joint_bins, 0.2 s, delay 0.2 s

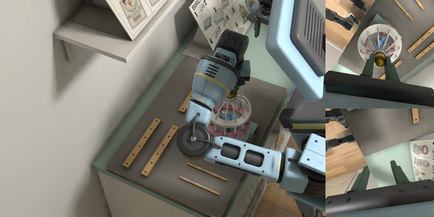R joints 142 55 -83 120 114 -105 -14, 400 -242 1063, 0 0 -100, 99 -12 0, 52. L joints 123 17 -64 107 102 -114 -150, 407 45 1056, 0 0 -100, 90 44 0, 24. Torso joints 368. Base. Camera 41 997 2196, 35 -53 -77, -87 -49 -6

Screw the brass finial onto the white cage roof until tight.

131 127 130 127 130 126 128 122 140 131 120 127 135 135 147 82 123 128 128 128
